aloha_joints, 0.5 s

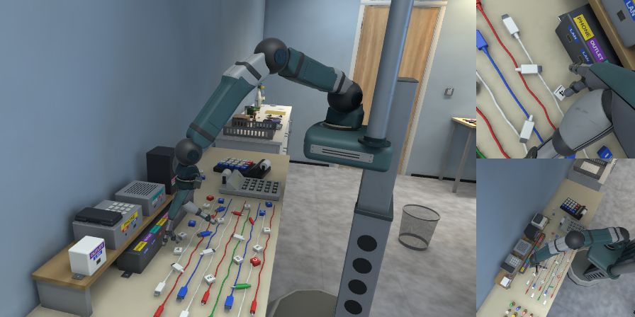R joints -54 63 79 34 23, 363 467 885, -48 -27 -83, 70 45 -55, 96, tips 20 -13 123, 26 141 100, 4 113 125. Torso joints 776. Base. Camera -61 1110 1373, 40 -86 -32, -90 -43 5
[-0.947, 1.103, 1.382, 0.590, 0.398, 1.00, 0.020, -0.013, 0.123, 0.026, 0.141, 0.100, 0.004, 0.113, 0.125, 0.776, 0.000, 0.000, 0.000]

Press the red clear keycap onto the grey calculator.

[-0.947, 1.151, 1.356, 0.567, 0.398, 1.00, 0.020, -0.013, 0.123, 0.026, 0.141, 0.100, 0.004, 0.113, 0.125, 0.776, 0.000, 0.000, 0.000]
